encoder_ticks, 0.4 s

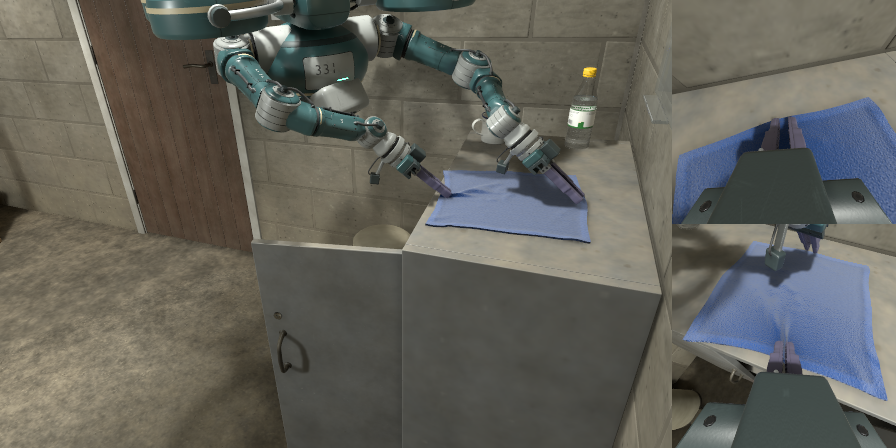R joints 73 -3 -111 84 30 -33 61, 340 195 917, 35 67 -66, 89 -46 0, 3. L joints 60 50 -78 71 23 -55 83, 515 419 928, 61 46 -65, 61 -80 0, 12. Torso joints 609. Camera 1237 -397 1435, -82 29 -49, 36 93 -7
2883,2015,786,3002,2392,1678,2738,3,2726,2615,1163,2856,2311,1418,2990,12,609

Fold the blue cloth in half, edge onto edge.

2882,2012,782,2997,2398,1678,2737,0,2723,2620,1163,2871,2307,1408,2997,32,609
